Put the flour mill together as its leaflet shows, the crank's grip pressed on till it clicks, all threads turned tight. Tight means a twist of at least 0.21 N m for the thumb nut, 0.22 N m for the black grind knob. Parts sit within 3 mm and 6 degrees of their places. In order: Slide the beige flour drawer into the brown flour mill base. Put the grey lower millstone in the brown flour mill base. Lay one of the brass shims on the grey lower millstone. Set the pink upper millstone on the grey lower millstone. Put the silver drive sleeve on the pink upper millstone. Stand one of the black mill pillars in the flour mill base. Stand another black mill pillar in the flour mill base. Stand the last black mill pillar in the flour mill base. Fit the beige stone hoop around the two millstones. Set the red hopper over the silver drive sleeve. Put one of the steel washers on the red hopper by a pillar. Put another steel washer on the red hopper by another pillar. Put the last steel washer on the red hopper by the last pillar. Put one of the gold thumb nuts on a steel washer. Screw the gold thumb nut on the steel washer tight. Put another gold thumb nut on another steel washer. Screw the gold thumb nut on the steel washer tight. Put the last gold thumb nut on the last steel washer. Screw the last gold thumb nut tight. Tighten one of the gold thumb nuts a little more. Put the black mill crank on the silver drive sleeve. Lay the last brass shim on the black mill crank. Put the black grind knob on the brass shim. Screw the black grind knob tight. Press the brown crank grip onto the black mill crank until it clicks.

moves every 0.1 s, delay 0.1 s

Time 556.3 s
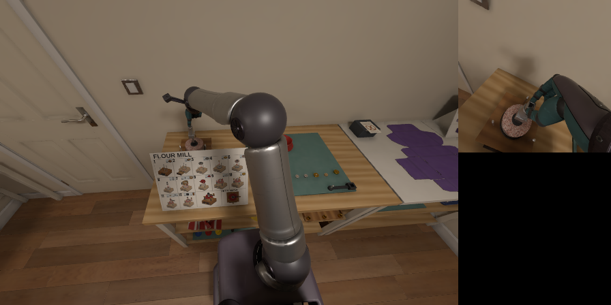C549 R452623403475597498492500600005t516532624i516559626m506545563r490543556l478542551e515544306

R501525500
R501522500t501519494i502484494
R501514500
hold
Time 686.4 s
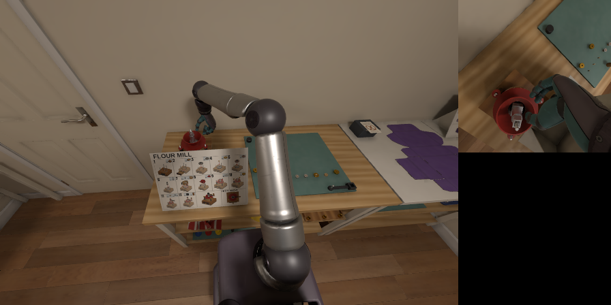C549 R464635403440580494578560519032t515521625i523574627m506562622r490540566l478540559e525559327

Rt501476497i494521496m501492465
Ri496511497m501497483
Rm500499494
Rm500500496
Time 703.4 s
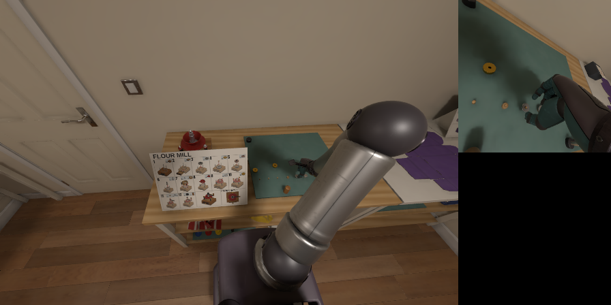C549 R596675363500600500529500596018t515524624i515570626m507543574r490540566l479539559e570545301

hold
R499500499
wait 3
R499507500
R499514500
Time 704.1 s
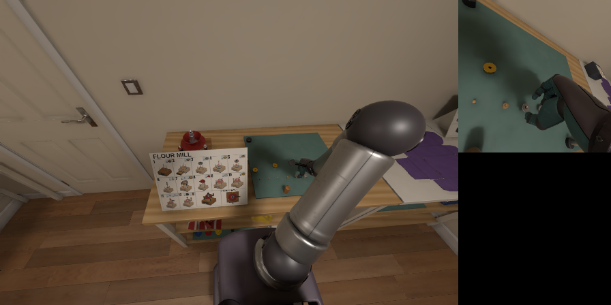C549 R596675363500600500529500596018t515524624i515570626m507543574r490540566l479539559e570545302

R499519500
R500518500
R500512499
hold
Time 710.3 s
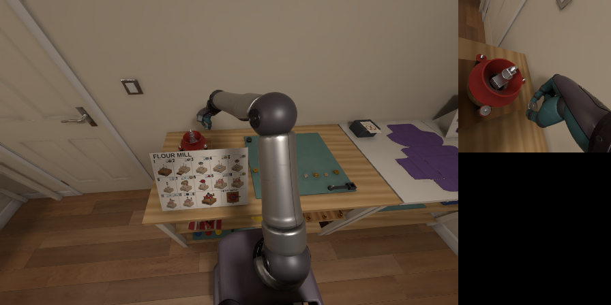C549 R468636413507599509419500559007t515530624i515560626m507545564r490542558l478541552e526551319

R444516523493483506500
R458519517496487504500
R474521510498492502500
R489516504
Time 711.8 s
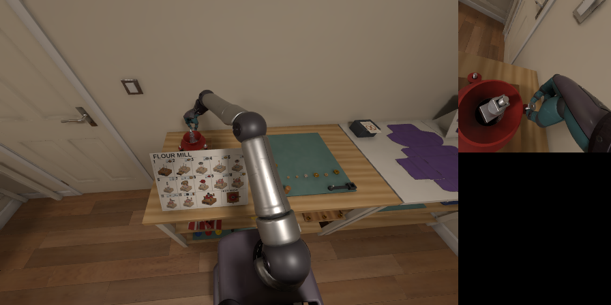C549 R449646421500600501409500542007t515530624i515560626m507545564r490542558l478541552e518575336

R502499499
R502501499
R502503500
R501506500499500501500
R501507500t501508498
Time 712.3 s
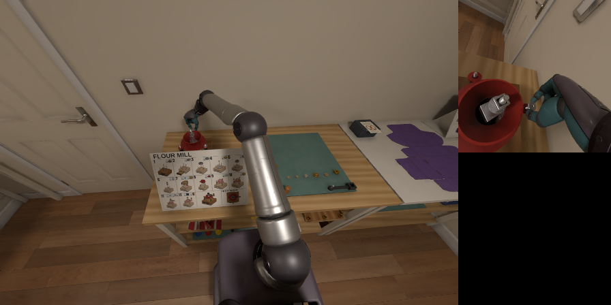C549 R449647421500600501409500542007t515530624i515560626m507545564r490542558l478541552e518575336

R501507499
R501506499
R501506499
R501506499
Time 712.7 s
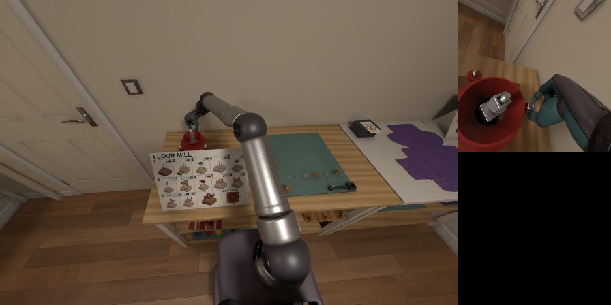C549 R449649421499600500409499542007t515530624i515560626m507545564r490542558l478541552e518577337

R501506499
R501506499
R502505499
hold
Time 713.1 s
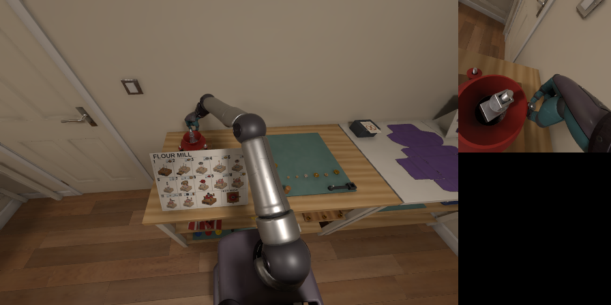C549 R449651421499600500409499542007t515530624i515560626m507545564r490542558l478541552e518577338

hold
hold
Rt501506499
Rt501503499i501496499
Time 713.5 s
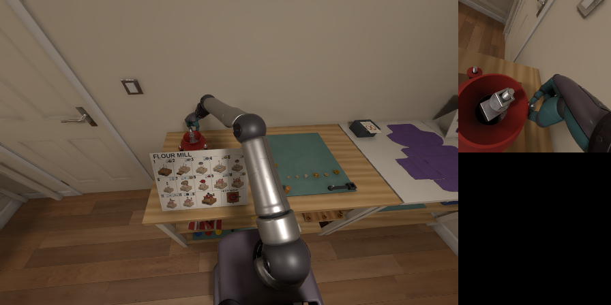C549 R449652421499600500409499542007t515531624i515560626m507545564r490542558l478541552e518578338

Rt500499500i500501500
Rt500497500i500503500
Rt500495500i499504500
Rt500492500i499509499m500499503r500500502l500499502
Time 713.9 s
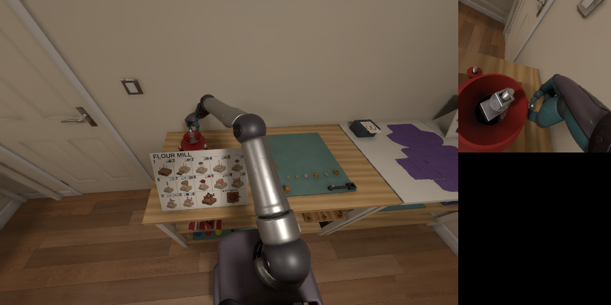C549 R449652421499600500409499542009t515529624i515563626m507545564r490542558l478541552e518578338

Rt500491500i500507499m500498504r500497503l500498503
Rt500492500i500504499m500500503r500499506l500499502
R501499499t500494501m500498504l501498503
R502491498i500499500m499500506r500500504l501498503
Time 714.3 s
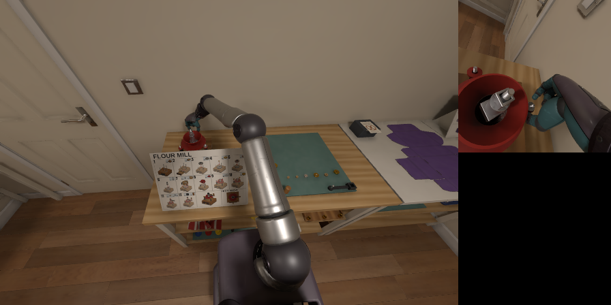C549 R449652421499600500409499542020t515522624i515570625m507544568r490540562l478540555e518578338

R503479498t500499501i500501500m499500506r500500503l501499504
R513470494501503500500t500505499i500497499
R528468489501506500500t501510499i501493499m500501498r500501498l500501499
R545475483501509499500t500503499i500499500m500500501r500500501l500501501
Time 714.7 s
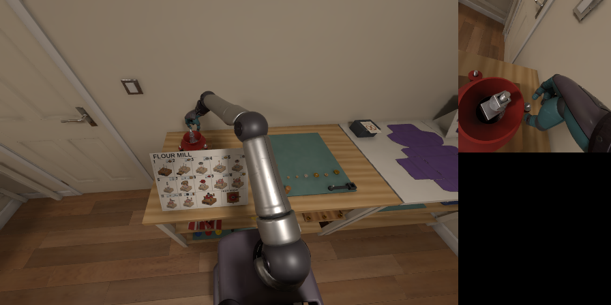C550 R445645421499600500409499543019t515522624i515569625m506543573r490540566l479538559e513574337

R558484478501512499500i500502501
R564491475501513499500t499498501m500500502l500500502
R567495474501514499500
R568497474501514499500
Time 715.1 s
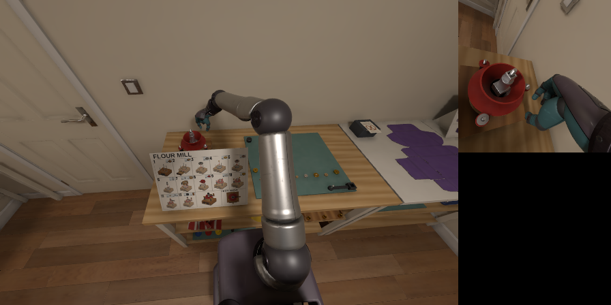C549 R468641414500600502416499554017t515524624i515569626m506543574r490540566l479539560e529560328

R568499475501514499500
R568502475501514499500
R568505475501514498500
R568508474501514498500
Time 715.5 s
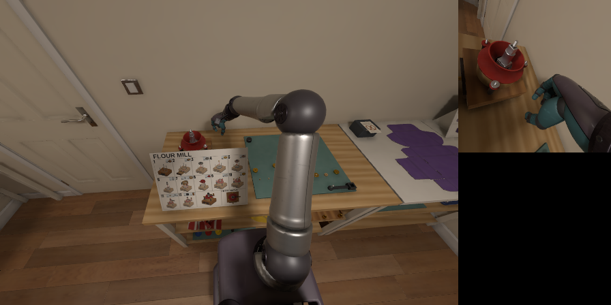C549 R490641407501600503426499567017t515524625i515569626m506543574r490540566l479539560e539549317

R567510474501514498500
R566513475501514498500
R566516475500514498500
R565518476500514498500
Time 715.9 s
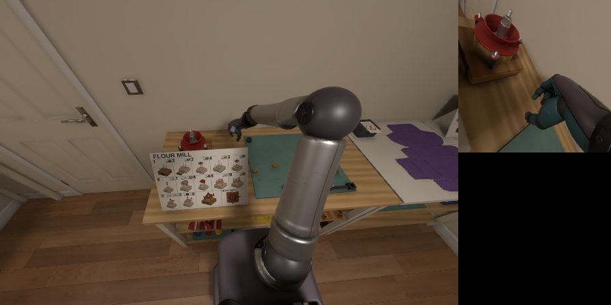C549 R512645399504600504437499578017t515524625i515569626m506543574r490540566l479539560e547543308

R565519476500514498500
R565519476501513498500
R565520475501513498500
R565520475501514498500
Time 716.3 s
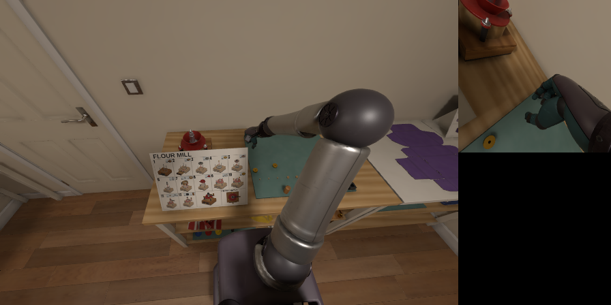C549 R533651391506600503450500587017t515524625i515569626m506543574r490540566l479539560e554541302

R564521476500514498500
R564520476500514499500
R564521476500513499500
R564520475501513498500
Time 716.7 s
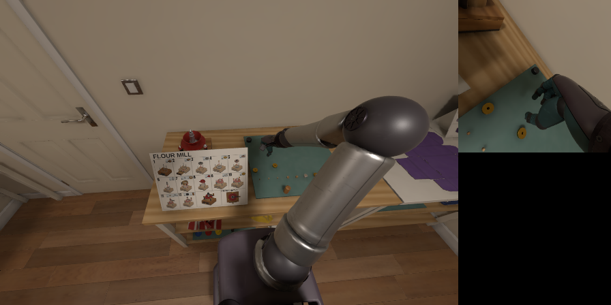C549 R554658384508600503464501593017t515524625i515569626m506543574r490540566l479539560e564541298

R564520475501514498500
R564520476501514498500
R564520476500514498500
R564520476500513498500
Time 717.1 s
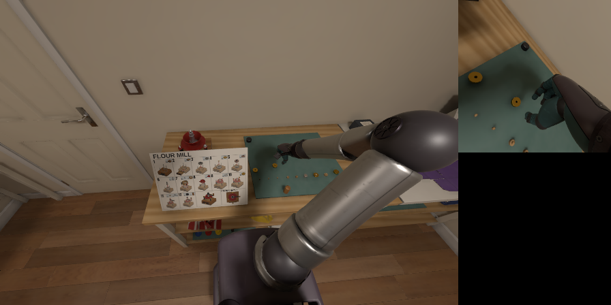C549 R575665377511599502479500598017t515524625i515569626m506543574r490540566l479539560e576544293

R564520476500514498500
R563520476501513498500
R560519477501513498500
R551516480501511499500
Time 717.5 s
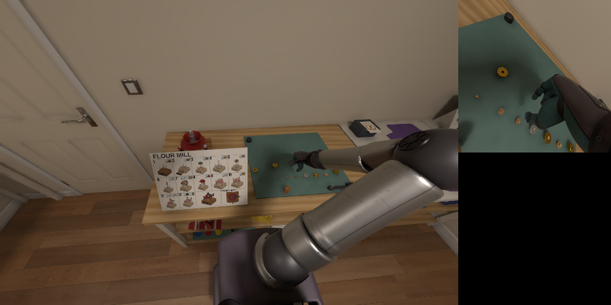C549 R595671369513599501494500600017t515524625i515569626m506543574r490540566l479539560e587549288

R540512485500509499500
R525507490
R513503494500503499500
R504501497
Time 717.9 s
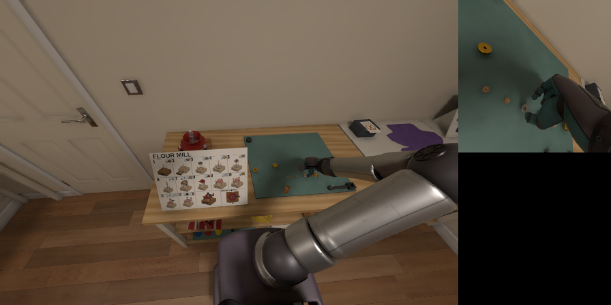C549 R608675365513599500503500600017t515524625i515569626m506543574r490540566l479539560e594554284

hold
hold
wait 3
R498499500
hold
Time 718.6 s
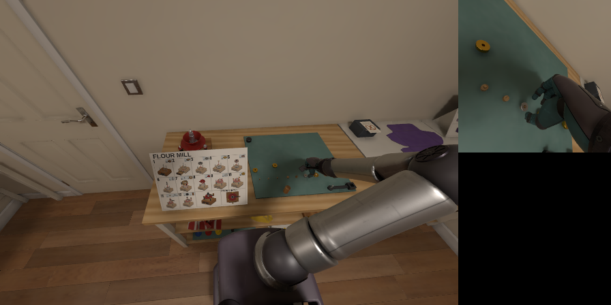C549 R609676364514599500504500600017t515524625i515569626m506543574r490540566l479539560e594554284

R498500500
R499500500
hold
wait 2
R499507499
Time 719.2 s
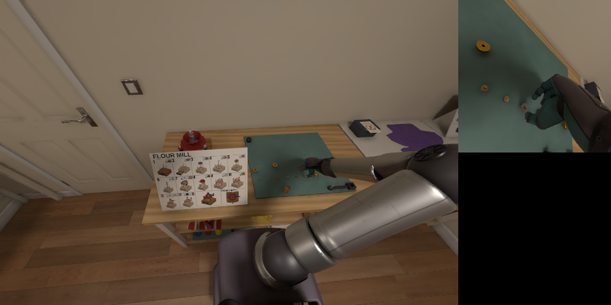C549 R608676365514599500504500600017t515524625i515569626m506543574r490540566l479539560e594554284

R499514498
R499518498
R500517498e515515500
Re511511499
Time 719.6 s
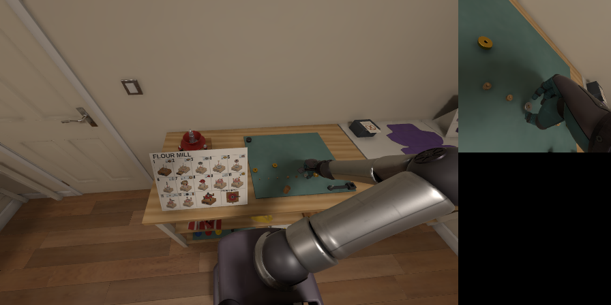C549 R608680364514599500504500600017t515524625i515569626m506543574r490540566l479539560e597557285

hold
R499501499
hold
hold
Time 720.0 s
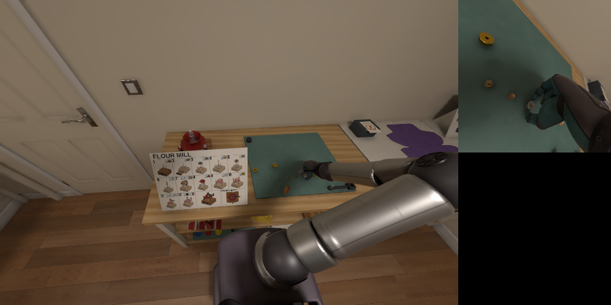C549 R608682364514599500504500600017t515524625i515569626m506543574r490540566l479539560e600560284

hold
Rt500507500i499495500
hold
Rt500507500i500494500
Rt500506500i501494500
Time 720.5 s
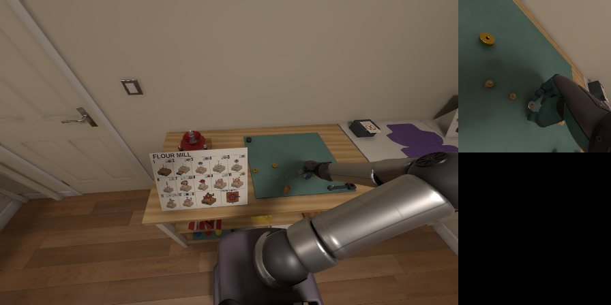C549 R608682364514599500504500600010t515530625i515566626m506543574r490540566l479539560e600560284

Rt500506500i501494500
Rt500503499i500497499
Rt501507497i501493497m500500498r500500498l500500498
Rt501508497i501492497m500500497r500500497l501500497
